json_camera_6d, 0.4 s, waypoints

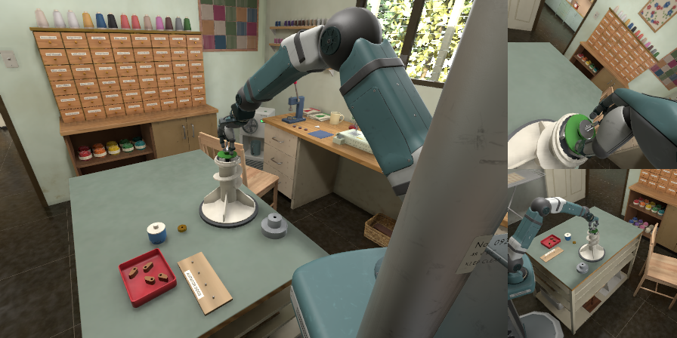R -96 -76 922, -5 86 51, -53 -45 71, 30, tips 15 16 124, 15 78 126, 6 44 73. Base. Camera 635, 2 -89 -46
{"arm": {"position": [-0.096, -0.076, 0.922], "rotation": [-0.845, 0.235, -0.480, -0.532, -0.455, 0.714], "gripper": 0.030, "thumb": [0.015, 0.016, 0.124], "index": [0.015, 0.078, 0.126], "middle": [0.006, 0.044, 0.073]}, "base": [0.000, 0.000, 0.000]}

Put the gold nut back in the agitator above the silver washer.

{"arm": {"position": [-0.099, -0.119, 0.897], "rotation": [-0.845, 0.236, -0.480, -0.532, -0.455, 0.714], "gripper": 0.030, "thumb": [0.015, 0.016, 0.124], "index": [0.015, 0.077, 0.126], "middle": [0.006, 0.044, 0.074]}, "base": [0.000, 0.000, 0.000]}
